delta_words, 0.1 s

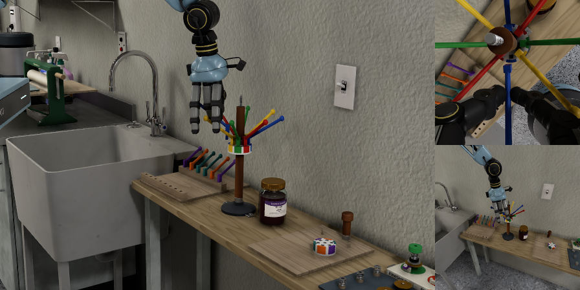R 2 335 1611, 15 98 8, -31 12 -94, 2, tips 0 -13 175, 30 99 175, 0 12 177, -30 97 176. Camera 612, 0 25 97, 100 -1 0

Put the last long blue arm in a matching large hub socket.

R down 1 away 1 tipaway 0 close 2t500518491i500500500m500472485r500500500
